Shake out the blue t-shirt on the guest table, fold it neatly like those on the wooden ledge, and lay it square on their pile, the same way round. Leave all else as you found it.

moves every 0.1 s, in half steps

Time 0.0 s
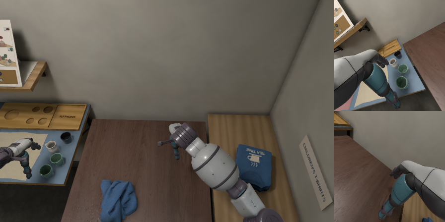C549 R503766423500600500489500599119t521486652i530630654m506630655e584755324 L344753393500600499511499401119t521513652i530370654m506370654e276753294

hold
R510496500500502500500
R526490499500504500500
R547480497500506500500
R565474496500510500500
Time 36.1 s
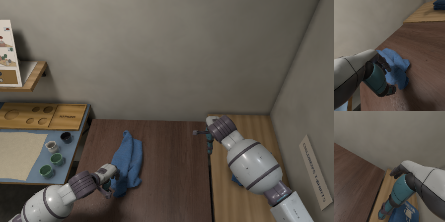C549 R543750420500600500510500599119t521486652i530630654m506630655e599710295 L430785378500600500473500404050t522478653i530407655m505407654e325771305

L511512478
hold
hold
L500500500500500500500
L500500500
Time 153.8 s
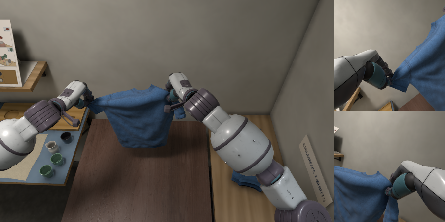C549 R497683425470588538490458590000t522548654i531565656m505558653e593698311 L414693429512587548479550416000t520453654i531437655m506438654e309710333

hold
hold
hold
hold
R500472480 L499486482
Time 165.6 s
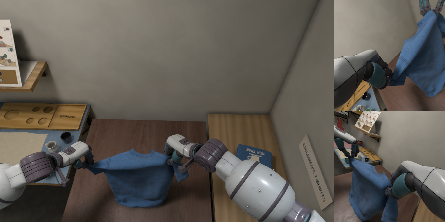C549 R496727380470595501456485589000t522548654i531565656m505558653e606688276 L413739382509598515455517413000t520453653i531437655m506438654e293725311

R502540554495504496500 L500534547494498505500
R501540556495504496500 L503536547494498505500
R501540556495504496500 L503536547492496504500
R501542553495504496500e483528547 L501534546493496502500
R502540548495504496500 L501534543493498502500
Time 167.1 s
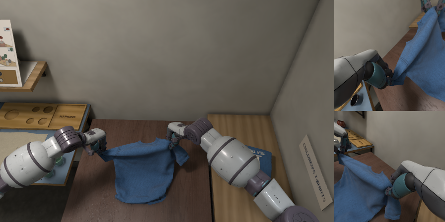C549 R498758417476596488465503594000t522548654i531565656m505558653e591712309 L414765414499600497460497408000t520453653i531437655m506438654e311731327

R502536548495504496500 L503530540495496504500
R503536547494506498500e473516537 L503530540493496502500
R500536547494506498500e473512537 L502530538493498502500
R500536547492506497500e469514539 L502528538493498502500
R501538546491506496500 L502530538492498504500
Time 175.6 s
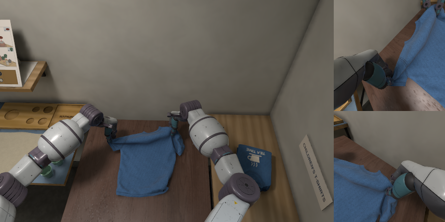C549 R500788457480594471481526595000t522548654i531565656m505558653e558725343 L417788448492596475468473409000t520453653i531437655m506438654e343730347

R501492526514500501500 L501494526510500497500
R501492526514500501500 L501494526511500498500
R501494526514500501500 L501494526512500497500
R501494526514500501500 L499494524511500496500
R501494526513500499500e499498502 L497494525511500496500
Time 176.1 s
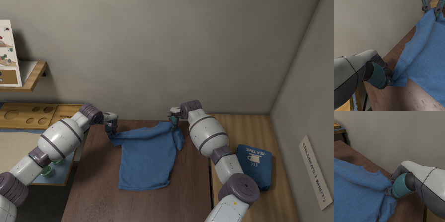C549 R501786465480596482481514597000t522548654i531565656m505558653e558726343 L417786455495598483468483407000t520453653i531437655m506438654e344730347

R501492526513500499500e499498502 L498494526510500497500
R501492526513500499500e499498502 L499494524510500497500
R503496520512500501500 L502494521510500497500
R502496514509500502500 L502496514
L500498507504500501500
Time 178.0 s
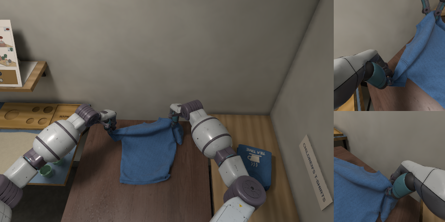C549 R501778465480598493478502598000t522548654i531565656m505558653e563724339 L417780456498600495467494406000t520453653i531437655m506438654e338730344

R500454450500494503500 L498464456504502498500
R500454453500494503500 L495462459504504498500
R498456452500494503500 L496462458504504498500
R498456452499494504500 L499462457504502498500
R500454450498494503500e535476473 L498462459504502498500
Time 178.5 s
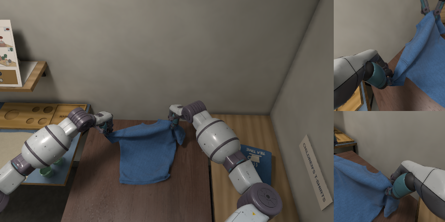C549 R500767452479597493473501596000t522548654i531565656m505558653e573720331 L416770445500600499464499407000t520453653i531437655m506438654e327730339

R498452452499494502500 L498460459504502498500
R498454452500494503500 L496460458504502498500e465488484
R500456450500494503500 L498462456504502498500e465486484
R500454450500494503500 L496460458504504498500
R500452450502494504500 L498458459504504498500
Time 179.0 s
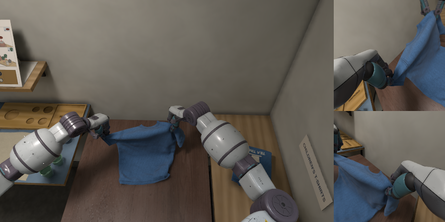C549 R499755440477597494469499595000t522548654i531565656m505558653e582715323 L416760434502600504462505407000t520453653i531437655m506438654e318728334

R500456450504492505500 L498458459504502498500
R501454451505492504500 L497458460504502498500
R500454453505494504500 L497456460504502498500
R498454452505494504500e528474466 L497454460504504498500
R497454450504492505500e528472466 L497456460504504498500
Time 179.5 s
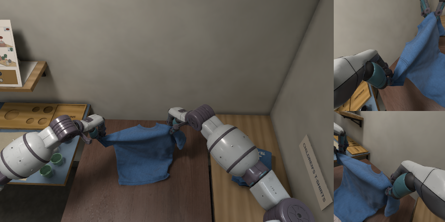C549 R499743427475597497464493593000t522548654i531565656m505558653e589710314 L415749424504600509460510409000t520453653i531437655m506438654e311726330

R500452450504492505500 L497454460505502496500
R500454450505492504500 L497456460505502496500
R500454450505494504500 L498454459504504498500
R501456448503494502500 L496454458504504498500e476478485
R501458448503494502500 L496454458504502498500
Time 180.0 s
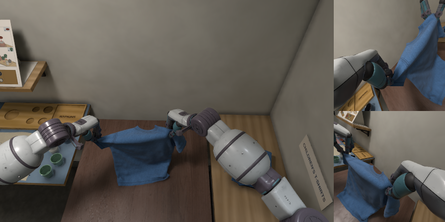C549 R498732414472596500459488590000t522548654i531565656m505558653e596704304 L414737413507599514458515410000t520453653i531437655m506438654e305723326

R501456448505492504500 L496456458506502499500
R499460447504492505500 L498460456504502498500
R499460447504492505500 L498460456505502496500
R499462447505494504500 L496460455505504496500
R499462447503494502500 L496460452507504498500
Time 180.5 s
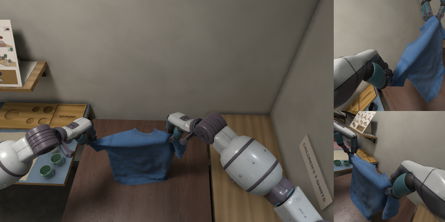C549 R498721401470595503454482587000t522548654i531565656m505558653e601697293 L413726402510598519457521412000t520453653i531437655m506438654e300719321

R499464444503494502500 L495460449507502498500
R499464444502494504500 L496462448505502496500e477482481
R500466443502494504500 L498464446504504498500e475480479
R500466443502492504500 L496462448505504496500e477482478
R498466442503492502500 L496462448507504498500
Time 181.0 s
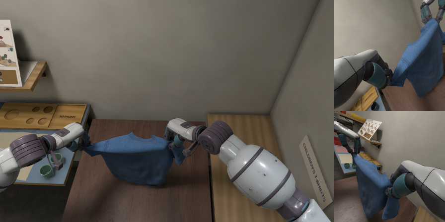C549 R497712386467594505450478584000t522548654i531565656m505558653e605690281 L412716389513596525456528415000t520453653i531437655m506439654e293715316

R499468440503494502500 L496466445505502496500
R499468440503494502500 L496466442505502496500
R500470443502494504500 L494466444505504496500
R498476452502494504500 L497472453504504498500
R501484466 L498480466503502500500
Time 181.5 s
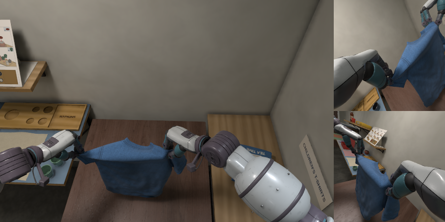C549 R496704371465593506446474580000t522548654i531565656m505558653e608682267 L411707375517594530454534418000t520453653i531437655m506439654e288713310

R500492483 L499490484
hold
L500500503
hold
hold
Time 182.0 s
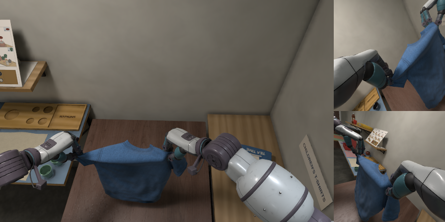C549 R496703369465593506446475580000t522548654i531565656m505558653e608680265 L411706374517594530454534418000t520453653i531437655m506439654e288712310

R501500498
hold
hold
hold
hold
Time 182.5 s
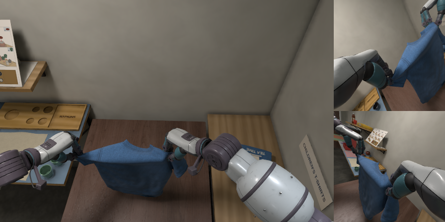C549 R496703369465593506446475580000t522548654i531565656m505558653e608680265 L411706373517594530454534418000t520453653i531437655m506439654e288712310

hold
hold
hold
hold
hold
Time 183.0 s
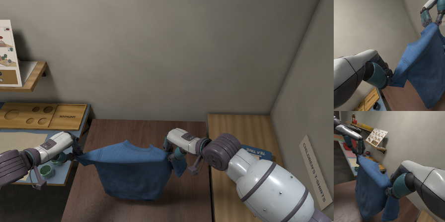C549 R496703369465593506446475580000t522548654i531565656m505558653e608680265 L411706373517594530454534418000t520453653i531437655m506439654e288712310

hold
hold
hold
hold
hold
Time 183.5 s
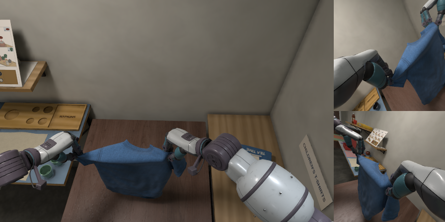C549 R496703369465593506446475580000t522548654i531565656m505558653e608680265 L411706373517594530454534418000t520453653i531437655m506439654e288712310

hold
hold
hold
hold
hold
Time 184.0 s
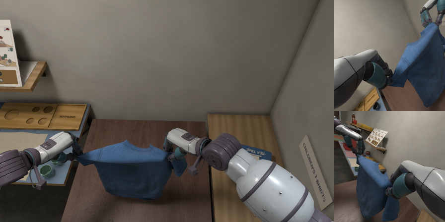C549 R496703369465593506446475580000t522548654i531565656m505558653e608680265 L411706373517594530454534418000t520453653i531437655m506439654e288712310

hold
R500512500 L500518500
R500526503 L500540503499500502500
R501542506498500499500 L501560506496500502500e495522486
R499548512 L501564513495500504500
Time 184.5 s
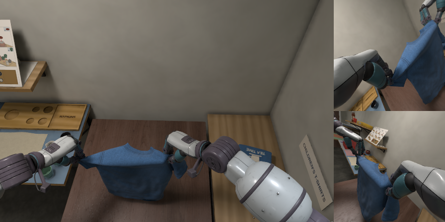C549 R496710370465594505446475580000t522548654i531565656m505558653e608680265 L411715374516595528454532417000t520453653i531437655m506439654e287715308

R500546530497502498500 L501558528493498502500
R502538548495504496500 L504546545493498502500
R503536570495504496500 L504540562492498504500
R502534578495504496500 L504538572492498504500
R502536578495504496500 L504538572492498504500
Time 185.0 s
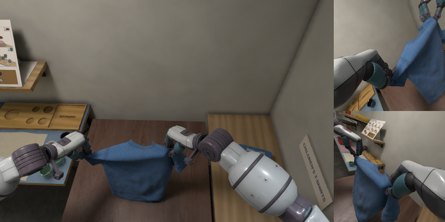C549 R497719385467594502448480583000t522548654i531565656m505558653e606689278 L412726388512597521454525415000t520453653i531437655m506439654e292720312

R502538571494506495500e481538566 L503540567492498504500
R501540566495506494500e479532562 L503542560494498505500
R501538566496504495500 L503544560494496505500
R501544566494504495500 L504546558492496504500e527510527
R501546566494504495500 L503544560492496504500e527506527
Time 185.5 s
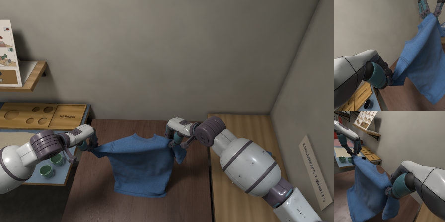C549 R498730402471596497450488586000t522548654i531565656m505558653e601699294 L414738403508599514455516412000t520453653i531437655m506439654e300723320

R500548564494506495500 L503544557491496506500e527504527
R501550563494506495500 L504548552489496504500
R502548561494506495500 L504546552489496504500
R501550560492504494500 L504548552491498506500
R501552560492504494500 L502546551491498506500
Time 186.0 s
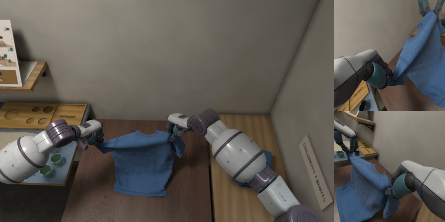C549 R498743418474596491453496588000t522548654i531565656m505558653e593708308 L414750416502600504457505410000t520453653i531437655m506439654e308725327

R501552560492506494500 L503548550491496506500
R502552561492506494500 L503548550489496504500
R501550560492506494500e462520549 L503544550489496504500
R501554560490508493500e460514550 L503542550489496504500
R502552558489508492500 L505542551488496506500
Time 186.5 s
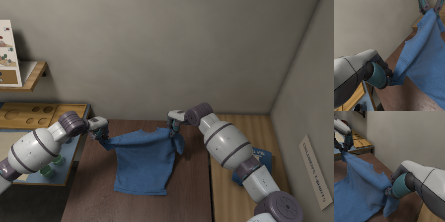C549 R499757433478596483459507591000t522548654i531565656m505558653e583714321 L415762429498600493461493408000t520453653i531437655m506438654e318727334

R502554558488508493500 L503546550488498506500
R501552560489508494500 L503542550489498504500
R500556557490508493500 L504546548489496504500e546496529
R500556557489508492500 L504546548488496506500
R501556556488508493500 L502546548488496506500
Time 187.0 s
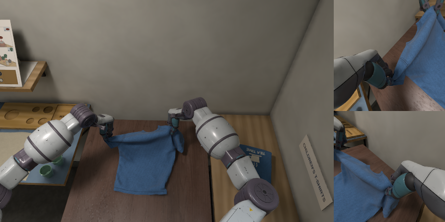C549 R500771447482594473465519592000t522548654i531565656m505558653e570719335 L416774441493598482464480409000t520453653i531437655m506438654e331727342

R501558556489508494500 L503548550489496504500
R501558556489508494500 L503548550489494504500
R501556556489508494500 L503548547489494504500
R501546546492508494500 L502540538491496506500
R502534531495506494500 L501530528495498504500
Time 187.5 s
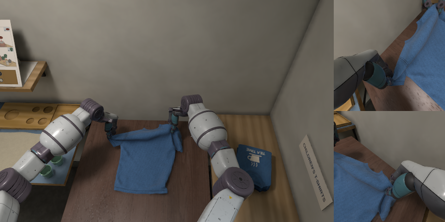C549 R500785460483592464472530591000t522548654i531565656m505558653e553723347 L417785452491595471468469410000t520453653i531437655m506438654e348726349

R501516516 L502514514
L500504503
L500500497502500501500
hold
hold
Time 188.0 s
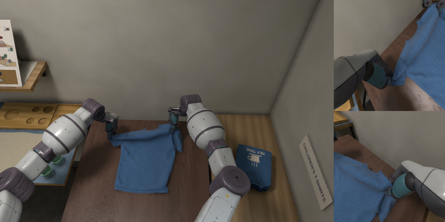C549 R500786461484592464473531591000t522548654i531565656m505558653e551723349 L417786453490595471469469410000t520453653i531437655m506438654e351726350

hold
hold
hold
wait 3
R499506504 L500506503
R500512507497502500500 L501512506
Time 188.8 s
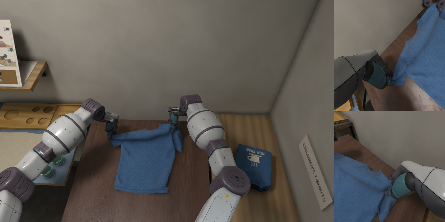C549 R500787461484592464473531591000t522548654i531565656m505558653e550723349 L417787453490595471469470410000t520453653i531437655m506438654e351726350

R499520512 L500520507503500500500
R501524516496504499500 L497524510506500499500
R499528514 L496528509506498499500
R501528513497504498500 L498528509507498498500
R502530511497504498500e476500512 L500528507507500498500
